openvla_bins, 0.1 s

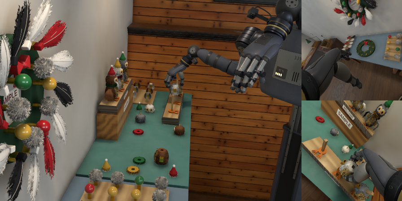R 132 -75 1967, 0 92 38, -99 5 -13, 45, tips 14 12 125, 24 73 126, 6 73 125, -10 43 56, -22 42 51. L 265 -48 953, -5 93 37, 79 -19 59, 96, tips 15 12 123, 21 -106 124, 4 -106 125, -13 -107 122, -28 -104 102. Base. Camera 775, 5 -93 -37

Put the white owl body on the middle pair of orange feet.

128 134 130 128 128 128 80 128 130 128 128 127 128 128 128 128 128 128 128 128 128 128 128 128 128 128 128 128 255 128 128 128 128 128 128 128 128 128 128 128 128 128 128 128 128 128 128
